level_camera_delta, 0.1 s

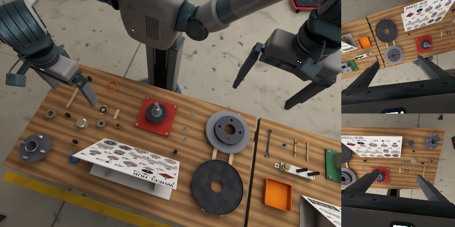R -264 542 293, 0 100 0, -91 0 41, 128. L 262 421 244, 0 100 0, -91 0 41, 128. Base. Camera 1044, 6 92 39, 100 -6 0

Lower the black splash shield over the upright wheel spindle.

R500500499 L500500499 B493551514
